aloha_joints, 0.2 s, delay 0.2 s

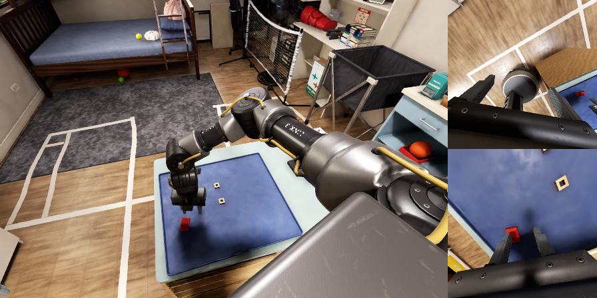R joints 76 18 -113 88 -62 -11 15, 490 -156 72, -1 0 -100, -58 -81 0, 46. L joints 117 48 -125 133 -67 3 -162, 399 320 299, 0 -1 -100, 48 -88 1, 110. Torso joints 801. Base. Camera 117 -45 778, 58 -39 -72, -56 -83 0
[2.037, 0.841, -2.189, 2.314, -1.171, 0.056, -2.829, 1.00, 1.334, 0.314, -1.972, 1.527, -1.091, -0.201, 0.260, 0.42, 0.801, 0.000, 0.000, 0.000]

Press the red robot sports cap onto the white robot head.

[2.037, 0.841, -2.189, 2.314, -1.170, 0.056, -2.828, 1.00, 1.279, 0.217, -1.970, 1.409, -1.068, -0.215, 0.269, 0.42, 0.801, 0.000, 0.000, 0.000]
